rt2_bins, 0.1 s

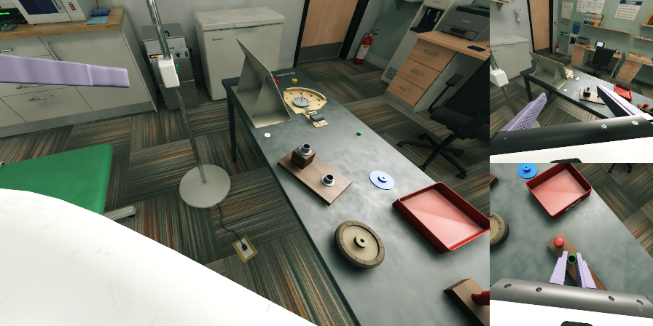R 348 -500 122, 37 -1 -93, -4 -100 0, 19. L 319 356 432, 85 -36 -39, -26 -92 28, 128. Base. Camera 140 31 571, 59 26 -77, 40 -92 0

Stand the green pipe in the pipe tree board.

0 128 128 133 128 128 128 255 128 128 128 128 128 128 0 128 128 128
